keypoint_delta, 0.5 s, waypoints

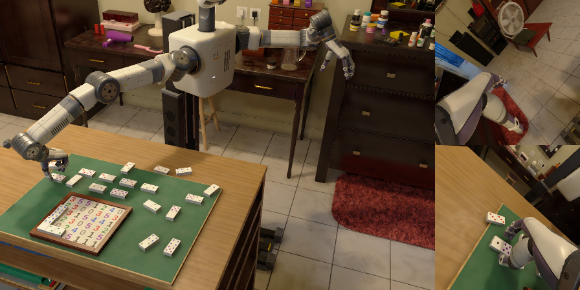R -585 949 1242, 2 100 3, 32 -3 95, 43, tips 15 18 124, 23 75 125, 7 75 125, -10 40 66, -22 39 60. L 507 704 1638, 0 100 0, -80 0 60, 96, tips 15 12 123, 21 -106 124, 4 -106 125, -13 -107 122, -28 -104 102. Base. Camera 1814, 1 55 84, 100 -2 0

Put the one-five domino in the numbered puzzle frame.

R501515501505500517493501484t500507500i500490500m500490500r500500500l500500500 B500500500
